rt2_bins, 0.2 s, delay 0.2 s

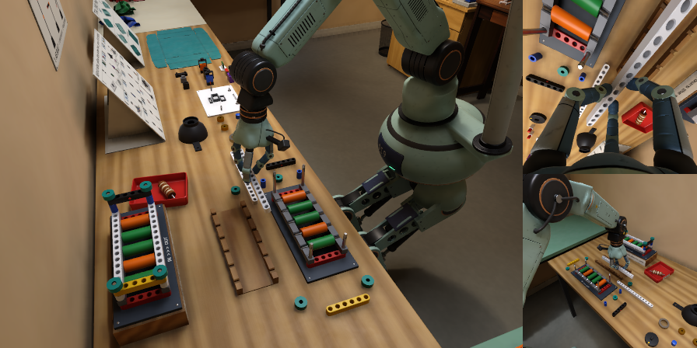R 506 141 112, 4 0 -100, 100 7 4, 29, tips 0 -4 144, 23 22 148, -23 21 148. Base. Camera 647 838 683, -17 -75 -64, -97 25 -3

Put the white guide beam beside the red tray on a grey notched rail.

0 111 154 132 128 125 128 230 128 128 128 128 128 128 128 128 128 128 128 128
